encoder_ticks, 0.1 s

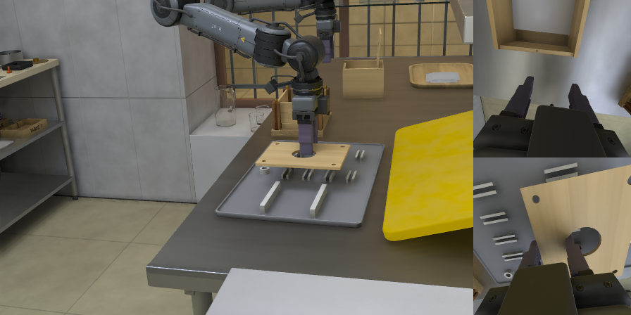R joints 31 9 11 46 -12 -78 -5, 576 -374 68, 0 0 -100, 6 -100 0, 43. L joints 8 -5 23 92 -51 -99 33, 455 306 133, 4 0 -100, 10 -100 0, 61. Torso joints 658. Base. Camera 935 -1631 523, -37 86 -34, 93 37 -7
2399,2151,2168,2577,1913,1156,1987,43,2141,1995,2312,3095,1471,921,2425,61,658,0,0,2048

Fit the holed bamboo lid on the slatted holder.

2380,2144,2169,2615,1901,1138,1983,33,2141,1994,2313,3096,1470,921,2425,61,658,0,0,2048
